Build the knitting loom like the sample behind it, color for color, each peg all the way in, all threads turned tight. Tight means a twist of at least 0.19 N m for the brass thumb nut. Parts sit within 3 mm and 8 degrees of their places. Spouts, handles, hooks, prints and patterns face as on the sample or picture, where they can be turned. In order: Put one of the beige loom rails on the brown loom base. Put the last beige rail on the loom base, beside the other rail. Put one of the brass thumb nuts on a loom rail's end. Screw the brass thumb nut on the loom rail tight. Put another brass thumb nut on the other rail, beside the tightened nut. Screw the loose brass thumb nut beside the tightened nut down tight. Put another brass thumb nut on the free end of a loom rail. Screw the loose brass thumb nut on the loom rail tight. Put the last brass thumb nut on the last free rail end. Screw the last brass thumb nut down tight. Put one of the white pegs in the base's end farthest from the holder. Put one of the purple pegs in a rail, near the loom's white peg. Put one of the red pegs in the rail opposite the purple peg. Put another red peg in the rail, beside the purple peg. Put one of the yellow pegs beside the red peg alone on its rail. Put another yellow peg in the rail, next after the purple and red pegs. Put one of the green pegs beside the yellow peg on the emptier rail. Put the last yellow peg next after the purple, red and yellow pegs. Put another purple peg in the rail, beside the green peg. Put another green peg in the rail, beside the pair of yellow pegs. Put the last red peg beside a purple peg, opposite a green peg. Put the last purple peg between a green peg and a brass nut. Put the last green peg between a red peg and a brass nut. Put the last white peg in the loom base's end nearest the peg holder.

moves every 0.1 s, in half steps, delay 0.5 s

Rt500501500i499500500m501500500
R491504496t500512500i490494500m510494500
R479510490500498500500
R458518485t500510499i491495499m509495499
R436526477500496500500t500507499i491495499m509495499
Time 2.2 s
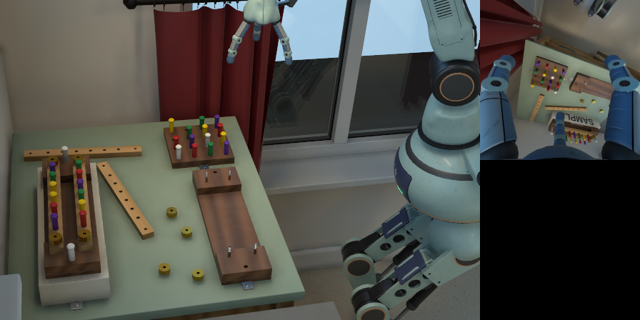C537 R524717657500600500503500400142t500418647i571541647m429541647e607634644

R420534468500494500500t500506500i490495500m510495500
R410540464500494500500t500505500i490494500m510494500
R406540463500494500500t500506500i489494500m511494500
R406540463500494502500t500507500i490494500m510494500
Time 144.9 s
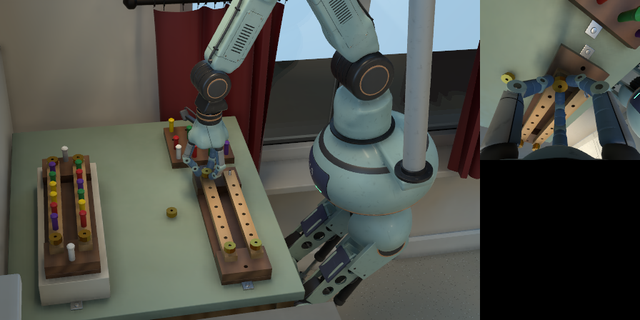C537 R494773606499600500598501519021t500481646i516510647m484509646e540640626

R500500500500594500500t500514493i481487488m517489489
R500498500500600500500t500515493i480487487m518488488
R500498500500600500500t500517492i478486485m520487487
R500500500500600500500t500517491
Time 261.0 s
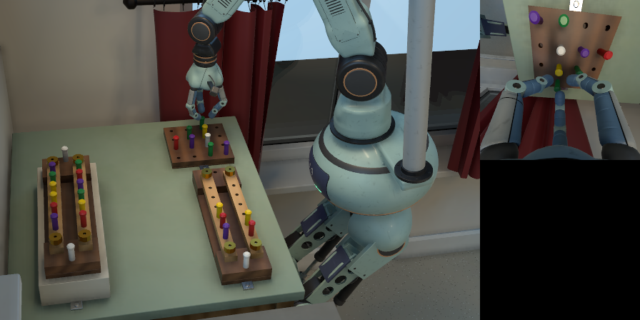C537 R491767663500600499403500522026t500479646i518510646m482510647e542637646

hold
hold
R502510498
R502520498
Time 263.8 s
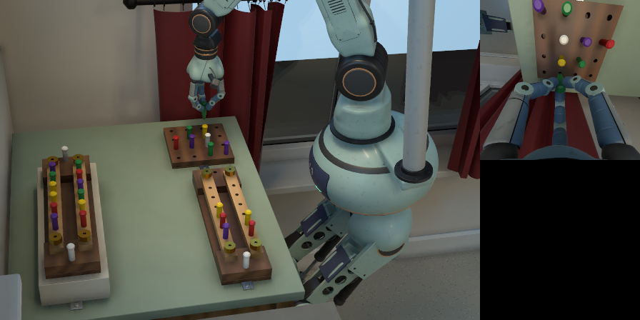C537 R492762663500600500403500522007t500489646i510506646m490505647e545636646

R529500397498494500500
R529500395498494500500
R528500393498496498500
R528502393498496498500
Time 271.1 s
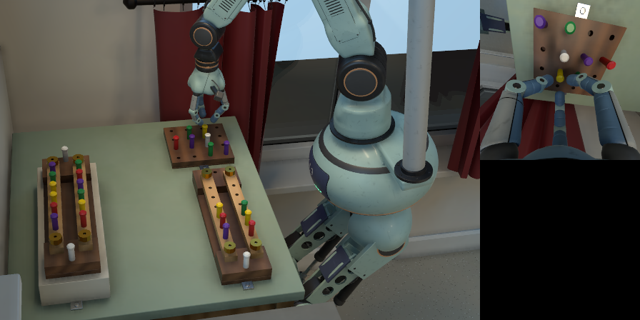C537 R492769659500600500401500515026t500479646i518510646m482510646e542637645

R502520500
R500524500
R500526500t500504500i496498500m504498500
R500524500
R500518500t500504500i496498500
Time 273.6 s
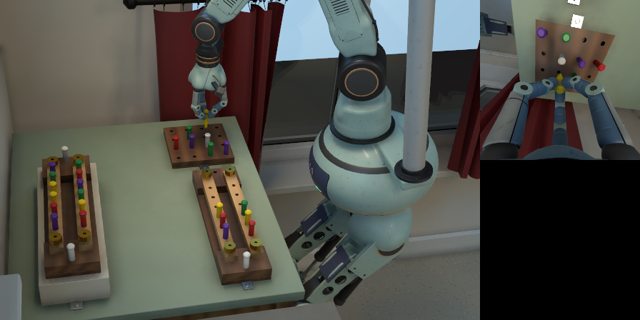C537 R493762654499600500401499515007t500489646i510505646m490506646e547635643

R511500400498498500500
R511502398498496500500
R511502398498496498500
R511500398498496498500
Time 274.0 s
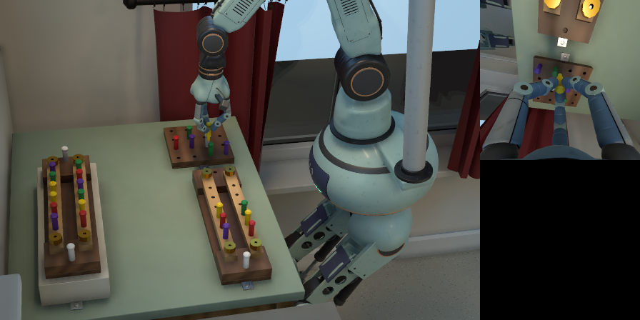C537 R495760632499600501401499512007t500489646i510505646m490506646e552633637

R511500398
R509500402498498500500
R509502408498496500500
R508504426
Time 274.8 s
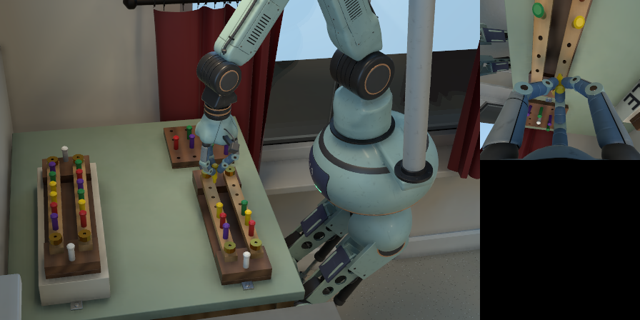C537 R499760589500600501400500508007t500489646i510505646m490506646e549635625

R502506498
R500504500
hold
hold
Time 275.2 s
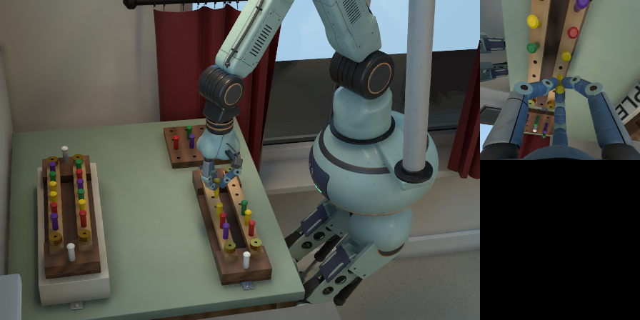C537 R500761578500600500400500507007t500489646i510505646m490506646e547638619

hold
R500508500
R500518502
R500520502
R500516500
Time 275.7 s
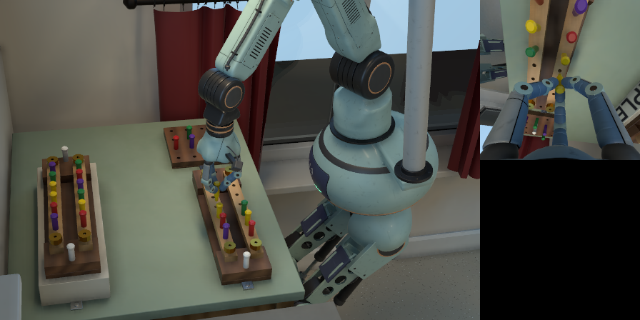C537 R501762577500600500400500507007t500489646i510505646m490506646e547638618

R500514500
R500512500
hold
hold
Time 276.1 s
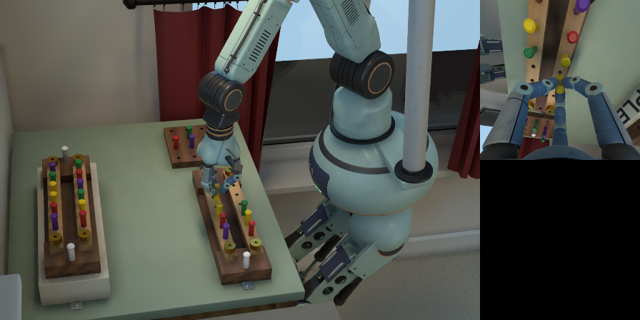C537 R501764577500600500400500507007t500489646i510505646m490506646e546639617

hold
hold
R500504500
R500508500
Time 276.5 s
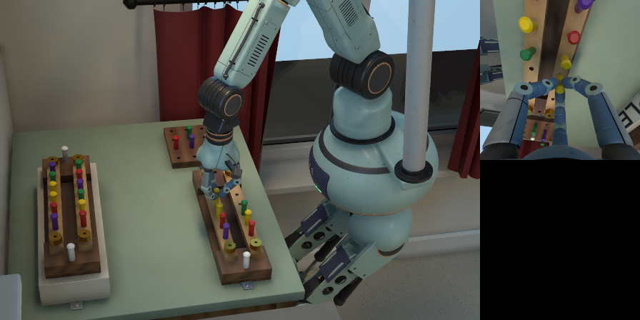C537 R501767577500600500400500507007t500489646i510505646m490506646e544640616

R500512500i486491491m514491491
R500514500
R500512500
R500514500
R500516500
R500518500
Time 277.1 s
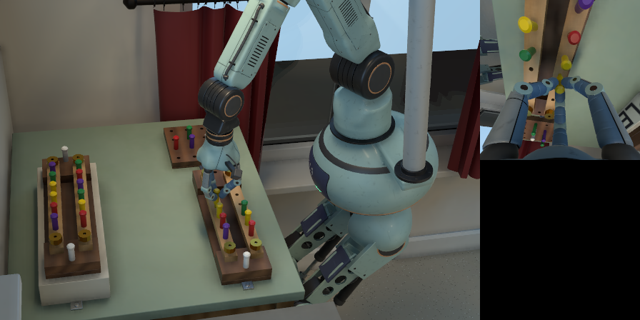C537 R501768577500600500400500507007t500489646i510505646m490506646e544641616

R500518500
R502516500
hold
hold
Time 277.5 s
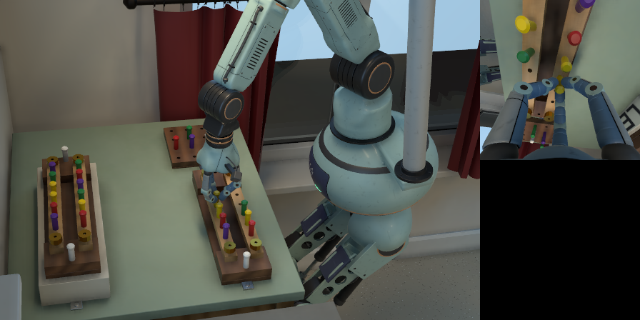C537 R500769577499600500400500507007t500488645i510505646m490506645e543641615

R500508500t500508496i490494494m510493494
R500504500t500503498i496498498m504497498
R500504500t500499500i501500500m499500500
R502502500t500497500i502501500m498502500
R502490500t500495500i504502500m496502500
R500474502t500493500i507504500m494503500
R501456516t500495501m494503501
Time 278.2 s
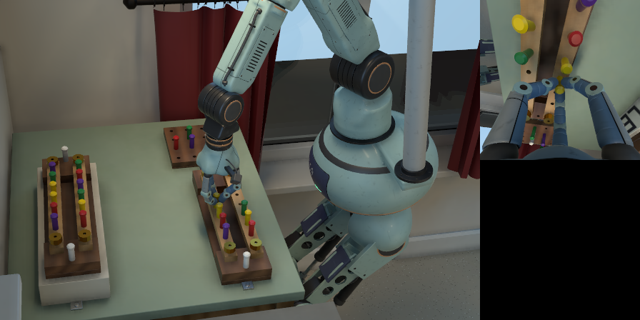C537 R500771577499600500400499507007t500488645i510505645m490506645e542642615

R503448536i504503501m496502501
R506466566m499501501
R507490590500498500500
R507506600
R507510600
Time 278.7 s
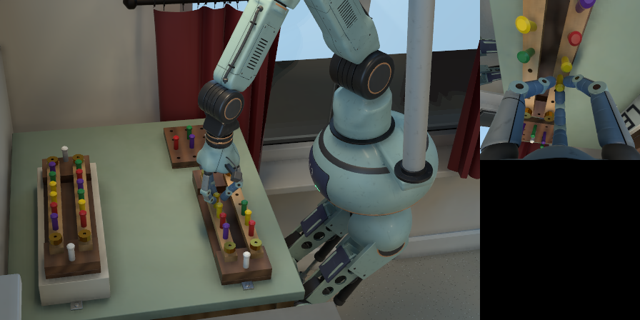C537 R501768577500600500400500507018t500483645i514507646m486508646e544641616

R509512600
R509512600
R509512600
R507512598
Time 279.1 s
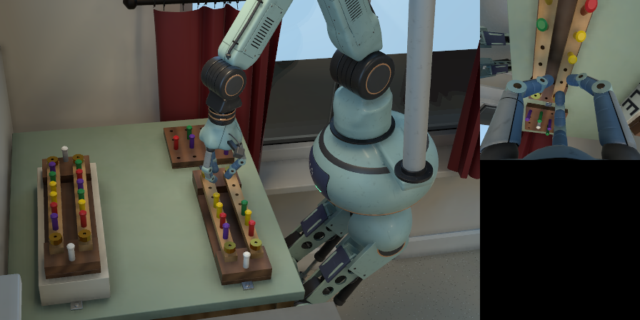C537 R502761591499600499400500506025t500480646i518510647m482510647e550635625

R507512596
R507512592
R506514572
R506516550
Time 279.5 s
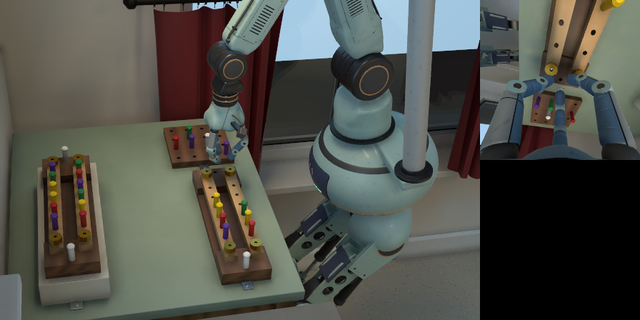C537 R504764612500600499400500506025t500480646i518510647m482510647e553633632

R503514530
R501512516
R500508506
R500506502
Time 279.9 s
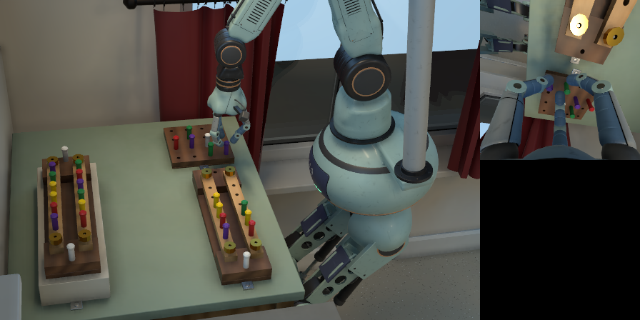C537 R505766633499600499400500506025t500480646i518510647m482510647e554632637

hold
hold
hold
R500510500
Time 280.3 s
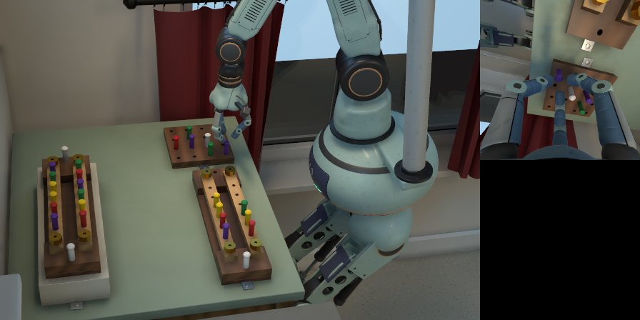C537 R506769641499600499400499506025t500480646i518510647m482510647e552633639

R502520500502500500500
R502526500
R500528500t500504500i495498500m504497500
R500524500
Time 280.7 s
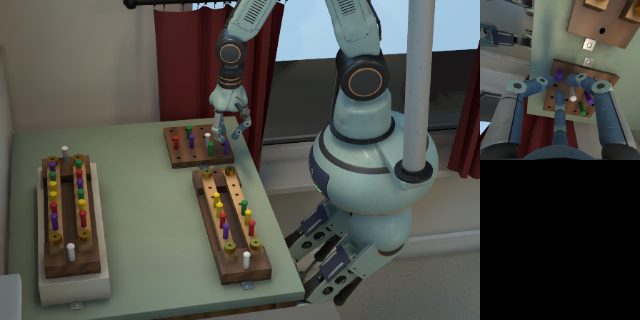C537 R506770641499600500400499506025t500480646i518510647m482510647e551633639

R500518500t500505500i495497500m505497500
R500510500t500504500i495497500m505497500
Rt500504500i495497500m505498500
Rt500504501i495497500m505497500
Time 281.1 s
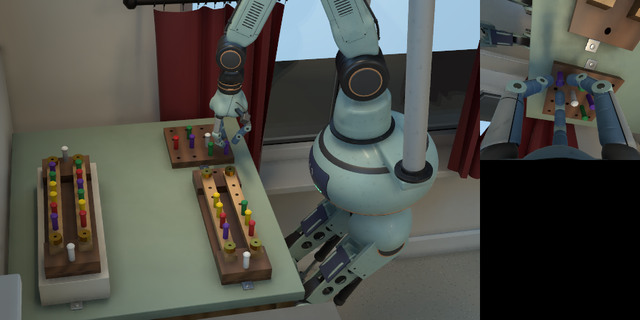C537 R506774641500600501400500506025t500480646i518510647m482510647e547635639

Rt500501500i499499499m502499499
Rt500505497i493496495m507496495
Rt500509494i487492491m513493491
Rt500513493i483490489m517491489
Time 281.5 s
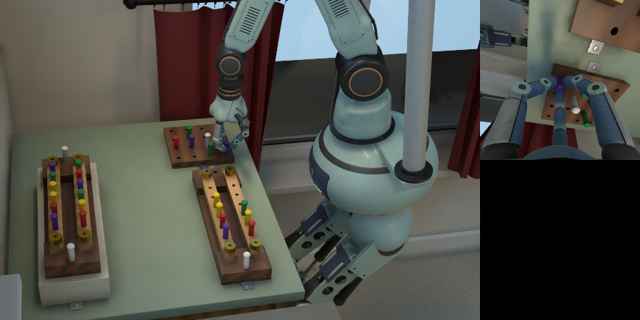C537 R506778641500600501400500506012t500486646i512507647m488506647e543637639

Rm516491490
R500498500t500511494m515491491
R500486500
R500470498
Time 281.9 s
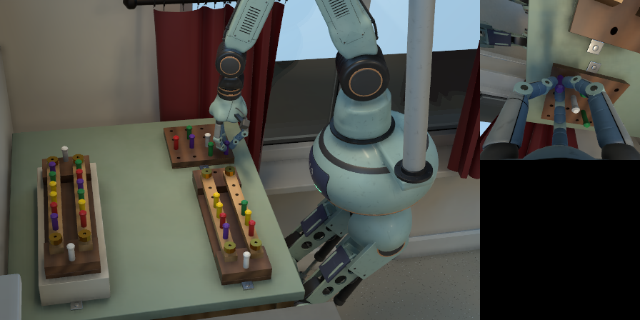C537 R506778641500600501400499506008t500487646i511506646m490505646e543637639

R502450492
R503434482
R506440452
R509456422
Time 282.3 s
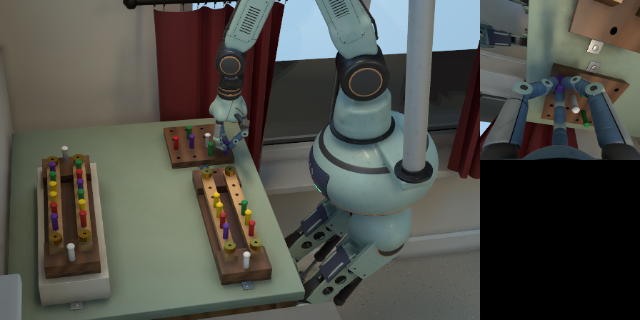C537 R506778641500600501400499506007t500488646i510506646m491505646e543637639

R513472404
R515484399
R515490397
R515490395
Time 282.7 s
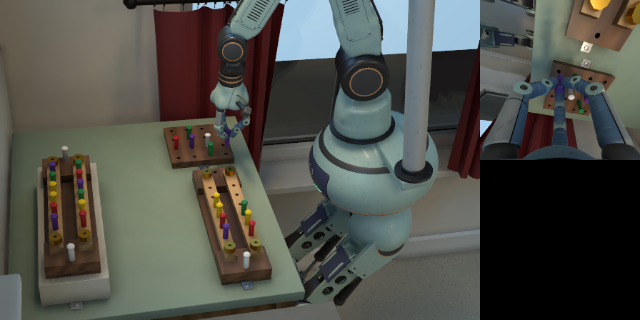C537 R507766638499600501400499506007t500488646i510506646m491505646e554632638

R515492395
R515492397
R515494399
R515498405
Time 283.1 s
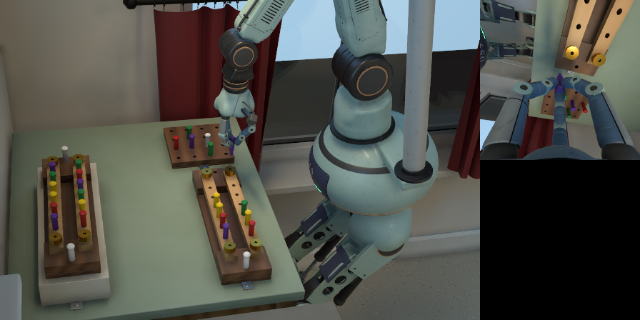C537 R509760621499600501400499506007t500488646i510506646m491505646e561630636

R512510426
R508520448
R505522470
R502518488
